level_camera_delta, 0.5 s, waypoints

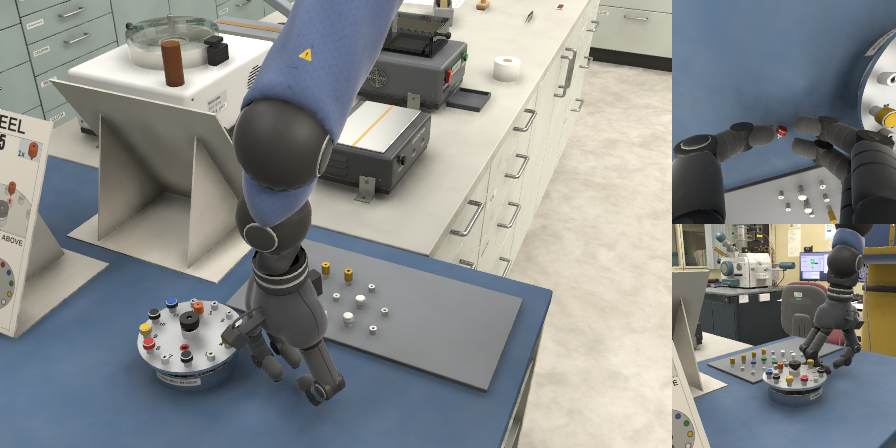R -51 640 624, 5 99 11, -67 -5 74, 20, tips 0 -22 158, 15 20 160, -15 21 160. Base. Camera 659, 0 55 84, 100 0 0

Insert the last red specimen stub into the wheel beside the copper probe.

R500513500500500500499t500500500i500500500m500500500 B500500500
